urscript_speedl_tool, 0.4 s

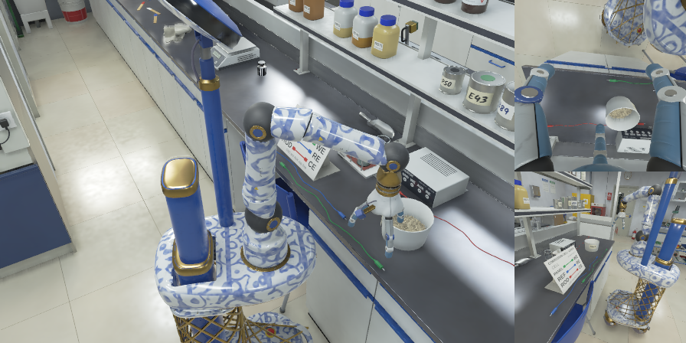R 295 908 857, 0 100 0, -7 0 100, 142, tips 0 -79 147, 69 40 147, -69 40 147. Base. Camera 2022, -3 62 78, 100 5 0

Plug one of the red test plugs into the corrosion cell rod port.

speedl(in_tool([-0.008, 0.166, -0.047, -0.02, -0.03, 0.22]), a=5)
rq_move(55)
set_thumb([0.000, 0.025, 0.001])
set_index([-0.031, -0.018, 0.001])
set_middle([0.031, -0.018, 0.001])
set_base([0.000, 0.000, 0.000])
